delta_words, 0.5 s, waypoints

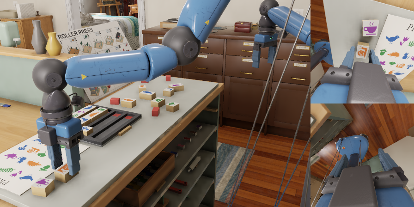R 454 350 1317, 0 100 0, 81 0 59, 94. L -226 410 644, 0 100 1, -88 0 47, 45. Base. Camera 456, -1 37 93, 100 3 0

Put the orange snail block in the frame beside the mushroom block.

R right 0 L down 5 tipnear 1 close 21 B500500500
